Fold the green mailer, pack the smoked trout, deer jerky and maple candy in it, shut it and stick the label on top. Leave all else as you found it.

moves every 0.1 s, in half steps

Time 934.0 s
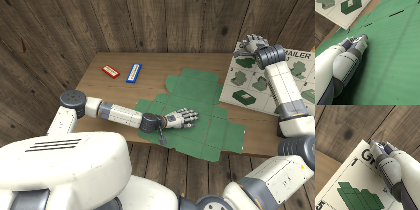C553 R588634415505591540523460589028t552605574i527643597m504653602r483644597l460623585e589628297 L508695360529595514413533464030t555396574i526357597m504347602r482355597l460377585e396629357

hold
Rt505488513 Lr500500499
Rt505489513 Lr501500500
Rt505488513 Li504504505m491526520r500501500
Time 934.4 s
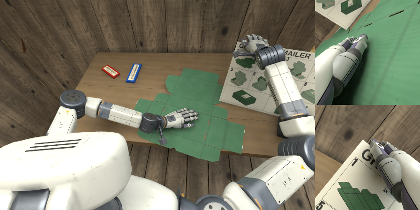C553 R588634415506591540523459589028t552605574i527643597m504653602r483644597l460623585e589628297 L508695360529595514413532464030t555396574i526357597m504346602r482355597l460377585e396629357

Rt505488513 Lr500501501
Rt506488512
Rt505488512 Li503503504
hold
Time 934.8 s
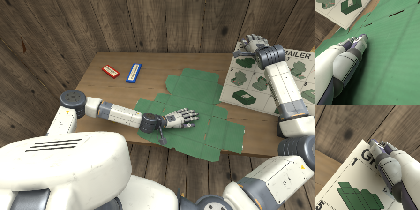C553 R588634415505591540523460589028t552605574i527643597m504653602r483644597l460623585e589628297 L508695360529595514413532464030t555396574i527356597m504346602r482355597l460377585e396629357

Rt503490513 Li503504504
Rt505489513
Rt503490512
Lm491527521
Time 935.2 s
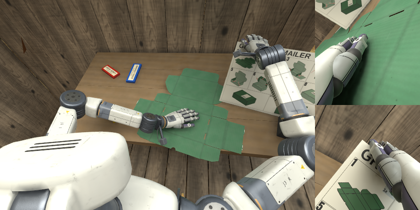C553 R588633415505591540523460588028t552605574i527643597m504653602r483644597l460623585e589628297 L508695360529595514413532464030t555396574i527356596m504346601r482355597l460377585e396629357

Lr500501502
Rt503489513 Li502505505
Rt503490512 Lr500501501
hold
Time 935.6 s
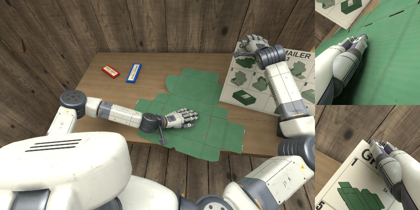C553 R588634415505591540523460589028t552606573i527643597m504653602r483644597l460623585e589628297 L508695360529595514413532464030t555396574i527356597m504346602r482355597l460377585e396629357

Rt504489512 Lr500500499
Lr500501501
Rt504489513
Rt504490512 Li501505505m492527521
Rt503491512
Rt502491512
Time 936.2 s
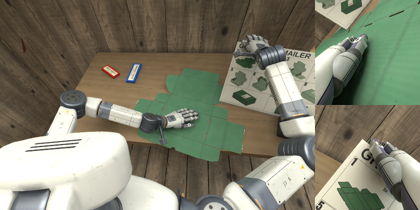C553 R588634415505591540523460588028t553605573i527643597m504653602r483644597l460623585e589628297 L508695360529595514413532464030t555396574i527357597m504346602r482355597l460377585e396629357

Rt500491512
Rt501490512
Rt502490512 Lm492528521r500502502
Li501505506
Rt503491512
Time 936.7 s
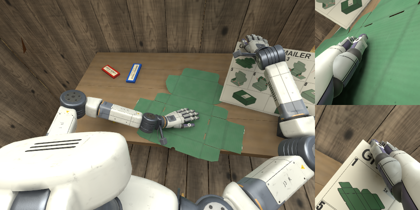C553 R588634415505591540523459589027t551606573i527643597m504653602r483644597l460623585e589628297 L508695360529595514413532464030t555396574i527357597m504347602r482355598l460377585e396629357

hold
Rt502491512 Li501505505
Rt500491512
Rt501491512 Lr501501501
Lm493527521
hold
Rt502490512 Li502504505
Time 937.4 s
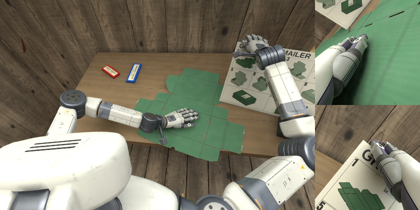C553 R587634415506591541522459588027t550606574i527643597m504653602r483644597l460623585e589628297 L508695360529595514413532463030t555396574i527357597m504347602r483355597l460377585e396629357

Rt503490512
Lm493527521
Rt503491512 Li501505505
Rt503490512
Rt504490512
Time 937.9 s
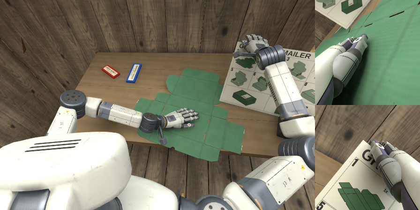C553 R587634414506591541522459588027t550606574i527643597m504653602r483644597l460623585e590628297 L508695360529595514413532463030t555396574i527357597m504347602r483355597l460377585e396629357

Rt505489512 Li501504504r500501502
hold
Rt505489512
Lr500500501
